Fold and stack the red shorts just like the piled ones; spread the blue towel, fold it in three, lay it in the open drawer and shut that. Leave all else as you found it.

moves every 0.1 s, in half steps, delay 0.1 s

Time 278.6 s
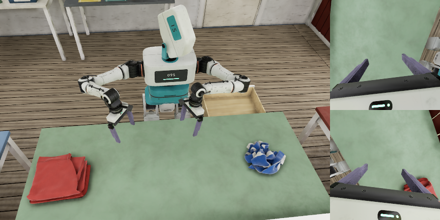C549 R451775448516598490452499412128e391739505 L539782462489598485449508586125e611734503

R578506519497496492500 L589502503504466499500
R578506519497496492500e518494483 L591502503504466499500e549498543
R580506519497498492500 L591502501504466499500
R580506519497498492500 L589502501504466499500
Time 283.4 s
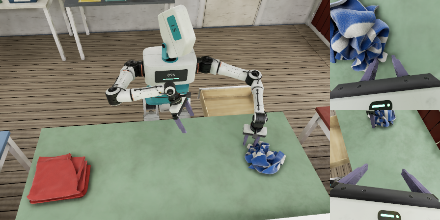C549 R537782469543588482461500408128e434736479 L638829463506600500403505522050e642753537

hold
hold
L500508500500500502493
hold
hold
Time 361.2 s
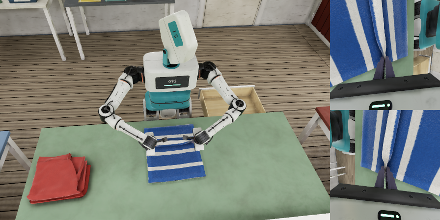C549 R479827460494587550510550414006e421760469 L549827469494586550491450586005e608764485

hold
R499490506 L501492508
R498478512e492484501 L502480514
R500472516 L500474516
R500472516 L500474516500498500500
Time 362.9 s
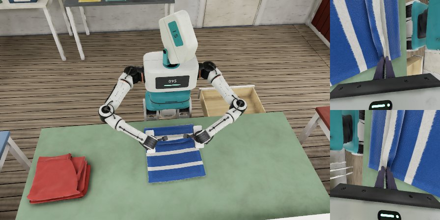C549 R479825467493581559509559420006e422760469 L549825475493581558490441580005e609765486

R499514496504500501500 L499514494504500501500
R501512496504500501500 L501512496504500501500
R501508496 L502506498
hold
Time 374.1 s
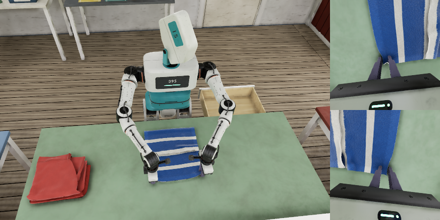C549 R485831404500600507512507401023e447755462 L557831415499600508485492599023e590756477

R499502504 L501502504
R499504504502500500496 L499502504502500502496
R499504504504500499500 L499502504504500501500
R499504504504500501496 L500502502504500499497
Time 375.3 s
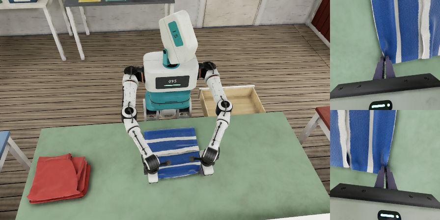C549 R485831406498599516511516402006e453756462 L557831417497599516485484598006e586757476

R498504502502500500500
R498504502502500500497 L502502498500500500497
hold
hold
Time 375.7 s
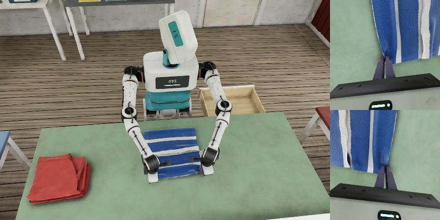C549 R485831407499599516511516402004e453756462 L557831417497599516485484598006e585757476

L500502500500500500507
L500502500500500500490
hold
hold
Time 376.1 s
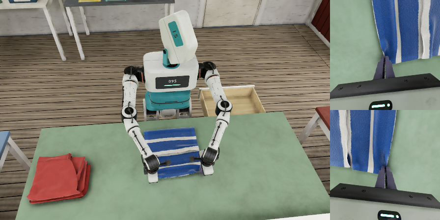C549 R485831407499599516511516402004e453756462 L557831417497599516485484598005e585757476

hold
hold
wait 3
R499500496492498501500 L502498498494500499500
R499494496486498498500e441482501 L501494496486502498500
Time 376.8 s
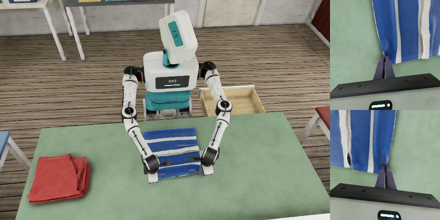C549 R485831406498599514512514402004e451756462 L557831417497599514485486598004e587757476

R500492498483498496500 L501492496483502496500
R500492498484498498500 L499490496485502496500e534484509
R501494494486500498500 L501492490486502498500
R502496488488500498500 L502496486488502500500
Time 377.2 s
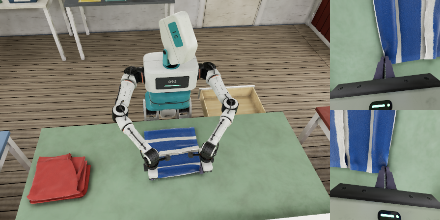C549 R485829406499600503513503401004e441753463 L557829416500600504486497599004e594755478

R502496484488500498500 L503498481490500499500
R502498484490500499500 L503498479488500500500
R500498484490500499500 L503498479488502498500
R502498486488500498500 L503498479488502498500
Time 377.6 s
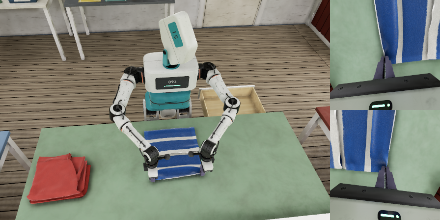C549 R486829402501600494513494401004e437752463 L557828411500600494487506599004e597754479

R502496486488500498500 L503498479488500498500
R500496486490500498500 L503496481490500499500
R501498490 L502498490494500499500
R502500498498500500500
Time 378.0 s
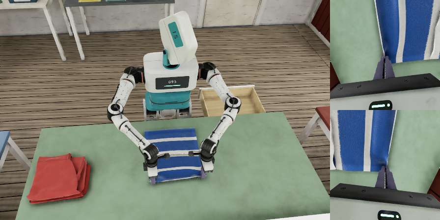C549 R486828399502599486513486402004e435751464 L558828408501599487488513598004e598754479

hold
L500500500
R500498500 L500498500
R499484504502502500500 L499484504
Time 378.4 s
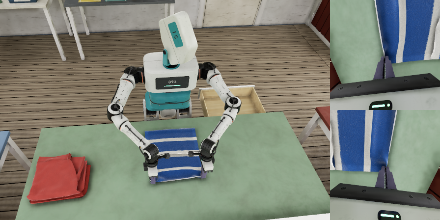C549 R486828399502599486513486402004e435751464 L558828408502599487487513598004e598753479

R498470510504502501500 L499468508502502500500
R496462513e496474501 L499460510504502501500
R496462513504500501500 L500462512
R496466517502500500500 L498466514
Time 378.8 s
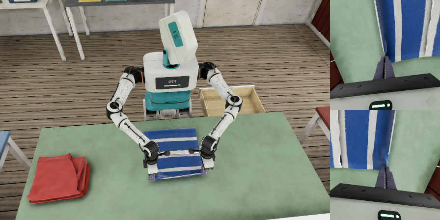C549 R486820402501599489512489401004e434747464 L558820410501599488488512599004e600749480

R497470519498502500500 L499470518498500498500
R497472521496502501500 L499470520496500499500
R497472521496500499500 L499472520496500499500
R499472520496500499500 L499472520496502499500
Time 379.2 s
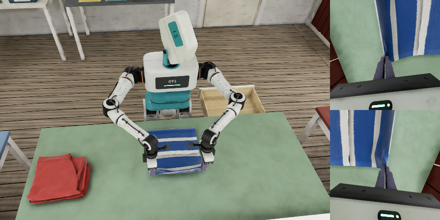C549 R485814406501599486511486402004e428743466 L557814414502599486488514598004e604746482

R497472521496500501500 L499472520496502499500
R498474527494500501500 L498474525494500501500
R496476531492500499500 L496476529492500499500e527482516
R495478533492500499500 L497478533492500499500e527482516
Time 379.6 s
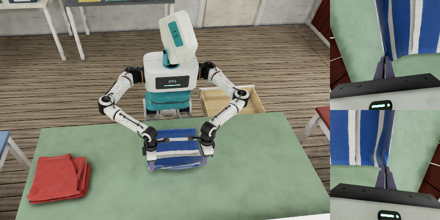C549 R485808412502598481511481402004e422740469 L557808420502598481489519597004e609743485

R495478533492500499500 L497478533492500499500e525484517
R497478533492500499500 L498478531492500499500
R496480531494500499500e476484516 L498480531494500499500
R497488519496500499500 L499486518496500499500
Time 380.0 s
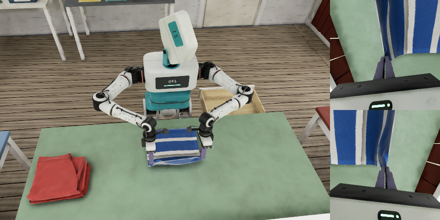C549 R484803419503597475511475404004e416737472 L556803427502597475489526596004e615740489

R499496506 L499496506
hold
R500500498
hold
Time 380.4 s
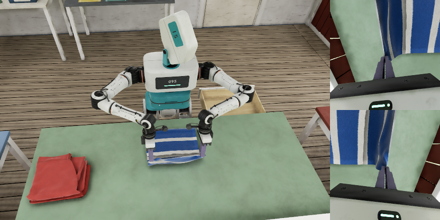C549 R483803420503597474511474404004e415736473 L556802428503597474489526596004e615739489

B498500500
B491500500
B478500500
B463500500
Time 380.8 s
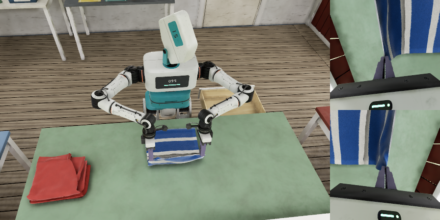C549 R483803424503597475511474404004e415736477 L555803431503597475489526596004e614739493

B451500500
B446500500
B446500500
B452500500
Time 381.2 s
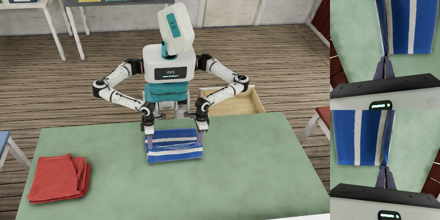C549 R481802447503597474511474404004e412736499 L553802455503597474489526596004e612739516

B463500500
L502502498 B478500500
hold
hold
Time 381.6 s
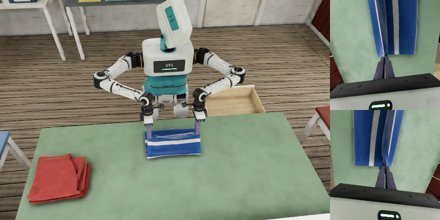C549 R480802459503596474511473404004e411736511 L552802466503596474489527596004e611739527

hold
hold
hold
hold
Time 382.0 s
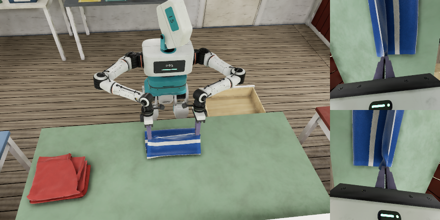C549 R480803457503597474511474404004e411736510 L552802465503597474489526596004e611739526

hold
hold
R499508510496500499500 L499508510496500499500
R497518523492500499500 L497518521492500499500
R496522527490500499500 L498522525488500500500
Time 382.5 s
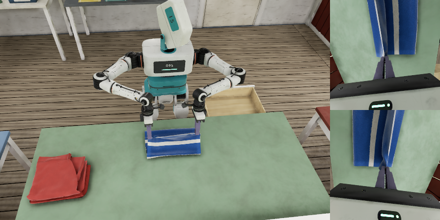C549 R479805460503596471511471405004e409737511 L552804467503596471490529595004e613740527

R498520525490500499500 L500520524488500500500
R498520525490502499500 L500520524490502498500
R496520525490502499500 L500520524491500497500
R497520523492500499500 L497520521492500499500
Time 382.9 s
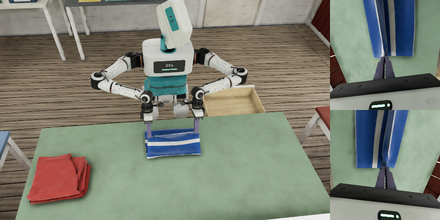C549 R479809465504593463510463408004e405739513 L551809473504593463490537592004e616742530

R497520519494500499500 L499520518494500499500
R496520517494500501500 L500520516494500499500
R496520515494500501500 L500520516492500499500
R496518515494500499500 L498520516492500499500
